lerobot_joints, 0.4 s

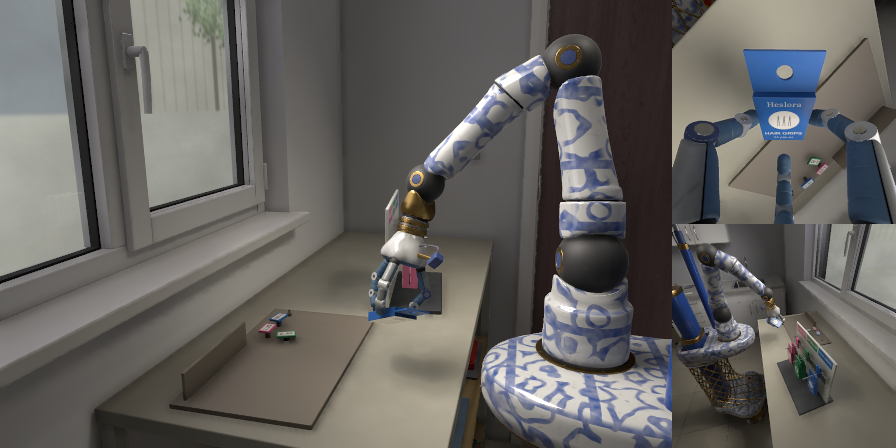R joints 79 11 70 134 15 33 -41, 411 2 970, 22 28 -94, 91 29 30, 65, tips 0 -38 147, 33 19 147, -39 22 147. Torso joints 528. Base. Camera 174 983 1351, 32 -92 -21, -95 -33 -2
{"j1.pos": 79.0, "j2.pos": 10.7, "j3.pos": 70.4, "j4.pos": 134.3, "j5.pos": 14.9, "j6.pos": 32.7, "j7.pos": -40.8, "grip.pos": 45, "thumb_x.pos": 0.0, "thumb_y.pos": -38.2, "thumb_z.pos": 146.6, "index_x.pos": 32.8, "index_y.pos": 19.1, "index_z.pos": 146.9, "middle_x.pos": -38.7, "middle_y.pos": 22.4, "middle_z.pos": 146.7, "t1.pos": 528.1, "forward.pos": 0.0, "left.pos": 0.0, "turn_left.pos": 0.0}

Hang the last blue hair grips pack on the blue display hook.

{"j1.pos": 96.1, "j2.pos": 9.7, "j3.pos": 67.6, "j4.pos": 134.4, "j5.pos": 23.0, "j6.pos": 42.3, "j7.pos": -47.5, "grip.pos": 35, "thumb_x.pos": 0.0, "thumb_y.pos": -30.3, "thumb_z.pos": 144.9, "index_x.pos": 26.0, "index_y.pos": 9.3, "index_z.pos": 144.2, "middle_x.pos": -38.6, "middle_y.pos": 23.0, "middle_z.pos": 146.7, "t1.pos": 528.1, "forward.pos": -0.1, "left.pos": -0.2, "turn_left.pos": 0.0}
